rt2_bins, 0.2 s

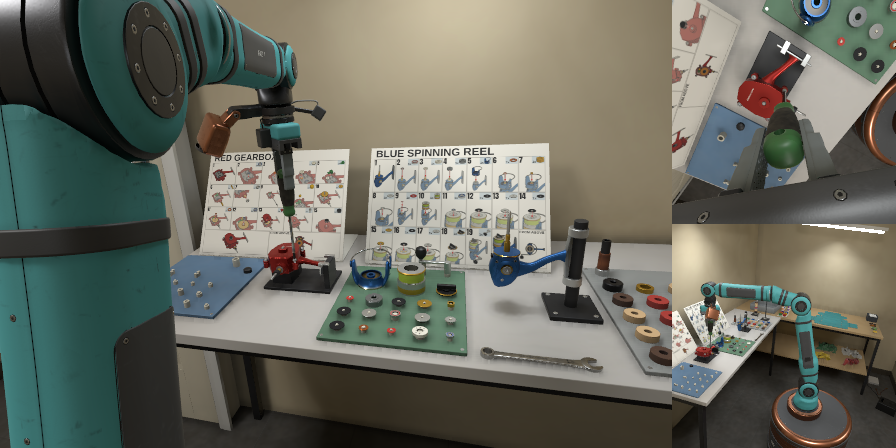R 735 152 240, 1 0 -100, -71 -71 -1, 31. Base. Camera -18 -216 430, 89 31 -33, 31 -95 -7

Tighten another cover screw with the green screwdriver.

0 128 128 125 128 128 141 255 128 128 128
